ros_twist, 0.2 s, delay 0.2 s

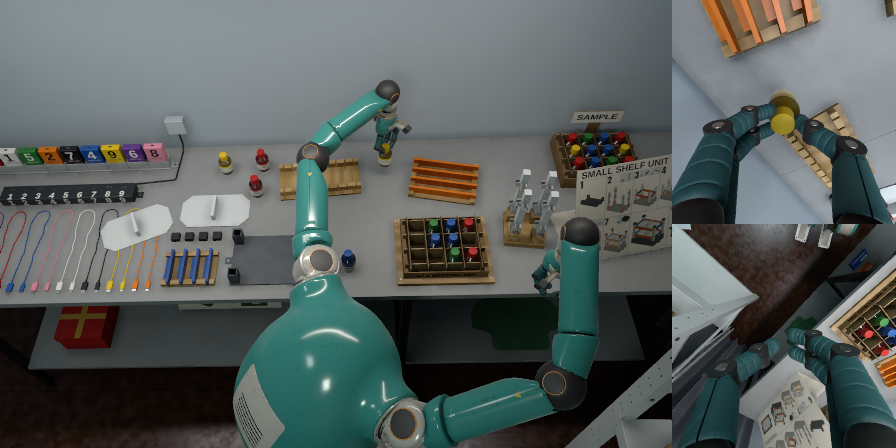R 529 -139 311, -1 -1 -100, -27 96 -1, 8, tips 0 -13 145, 12 11 146, -12 12 146. L 523 586 129, -1 0 -100, -89 -46 1, 17, tips 0 18 145, 12 -17 147, -12 -16 146. Base. Camera -169 -494 1551, 24 52 -82, 88 -48 -5

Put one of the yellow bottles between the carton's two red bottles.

right_twist: {linear: {x: 0.000, y: 0.000, z: 0.000}, angular: {x: 0.00, y: 0.00, z: 0.00}}
right_gripper: {position: 0.008}
right_thumb: {thumb_x: 0.000, thumb_y: 0.000, thumb_z: 0.000}
right_index: {index_x: 0.000, index_y: 0.000, index_z: 0.000}
right_middle: {middle_x: 0.000, middle_y: 0.000, middle_z: 0.000}
left_twist: {linear: {x: 0.026, y: -0.210, z: 0.063}, angular: {x: 0.00, y: -0.01, z: -0.09}}
left_gripper: {position: 0.002}
left_thumb: {thumb_x: 0.000, thumb_y: 0.000, thumb_z: -0.005}
left_index: {index_x: 0.000, index_y: 0.000, index_z: 0.000}
left_middle: {middle_x: 0.000, middle_y: 0.000, middle_z: 0.000}
cmd_vel: {linear: {x: 0.000, y: 0.000}, angular: {z: 0.00}}
